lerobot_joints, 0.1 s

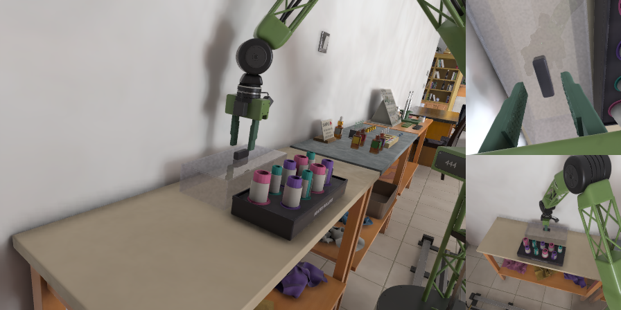R joints 13 44 104 0 32 127, 833 -179 108, 0 0 -100, -65 76 0, 46. Torso joints 654. Base. Camera 1114 600 332, -30 -91 -29, -95 28 11
{"j1.pos": 13.0, "j2.pos": 44.0, "j3.pos": 104.4, "j4.pos": -0.5, "j5.pos": 31.6, "j6.pos": 126.7, "grip.pos": 45, "t1.pos": 653.7, "forward.pos": 0.0, "left.pos": 0.0, "turn_left.pos": 0.0}

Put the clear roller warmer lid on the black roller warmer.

{"j1.pos": 13.0, "j2.pos": 44.1, "j3.pos": 104.6, "j4.pos": 0.0, "j5.pos": 31.1, "j6.pos": 126.2, "grip.pos": 45, "t1.pos": 653.6, "forward.pos": 0.0, "left.pos": 0.0, "turn_left.pos": 0.0}
